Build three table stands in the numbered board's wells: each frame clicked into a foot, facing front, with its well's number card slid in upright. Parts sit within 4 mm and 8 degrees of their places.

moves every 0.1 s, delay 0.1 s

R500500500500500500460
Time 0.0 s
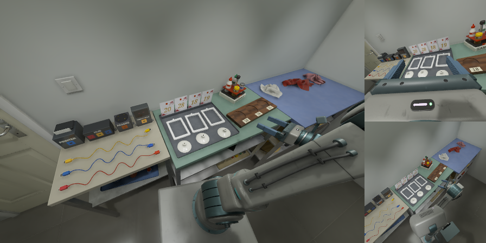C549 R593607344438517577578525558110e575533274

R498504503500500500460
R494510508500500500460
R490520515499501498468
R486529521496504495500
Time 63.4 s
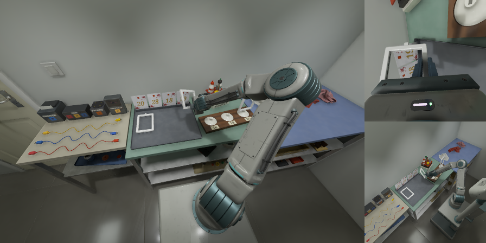C549 R524644412487571569507570429013e576548316

R534493493494522523500
R534494494494522523500
R534495493494521523500
R534496493493522522500
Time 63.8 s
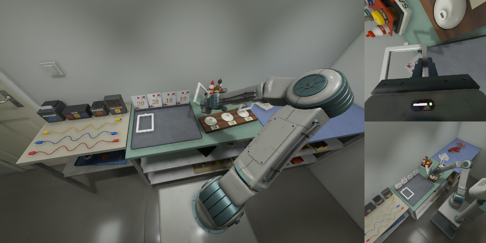C549 R538642410484572567461558428013e583547307

R534498493493522522500e507496482
R534499494493522521500e515503483
R536500494493522522500
R535501496493522521500
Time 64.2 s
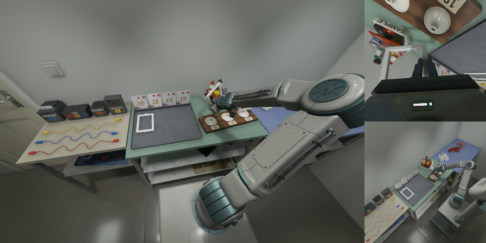C549 R553641407482574565425533442013e590549299

R534504500493521521500
R533507507494518517500
R532511513496513513500
R527511515498508508500e522530503
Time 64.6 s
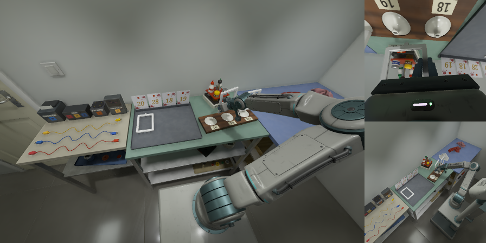C549 R567643408479574564407505465013e603561295

R521509513499504503500e516524504
R513505508e508513503
R505502504e502504502
Re500500501
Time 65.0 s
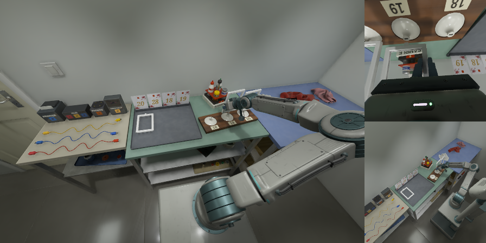C549 R575646412479574564405499469013e608568297

hold
hold
hold
R500500499
R500502498
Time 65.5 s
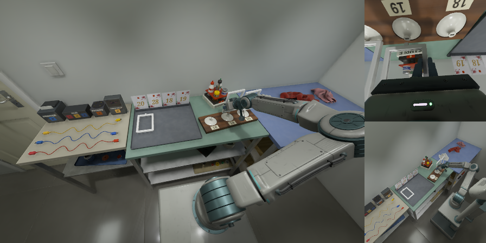C549 R575647412479574564405500469013e608568297

R500503498
R499504498
R499504498
R500505499
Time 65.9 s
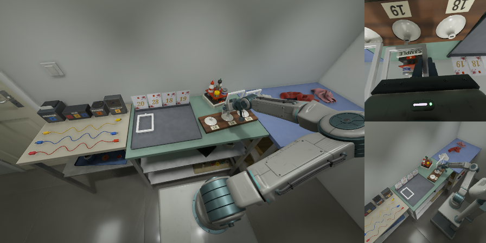C549 R575648412479574564405500469013e607568297

R500505500
R500506500
R500506500
R500506500
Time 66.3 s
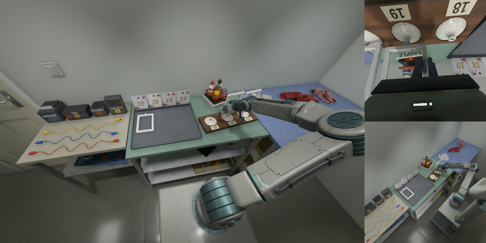C549 R575651412479574564405500469013e607568298

R500505500
R499505500
R500506500
R500506500
